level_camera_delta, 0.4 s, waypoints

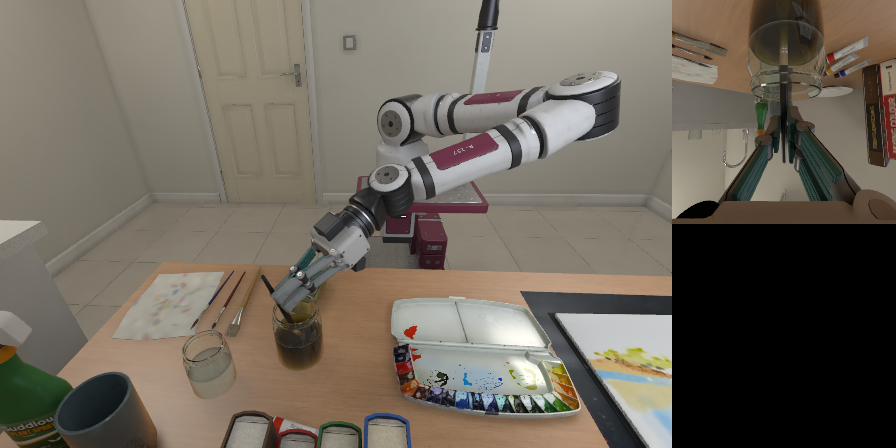R -93 336 392, -72 44 -53, 59 0 -81, 8. Camera 1218, -2 49 87, 100 4 0

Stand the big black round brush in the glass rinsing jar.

R500500500500500500514
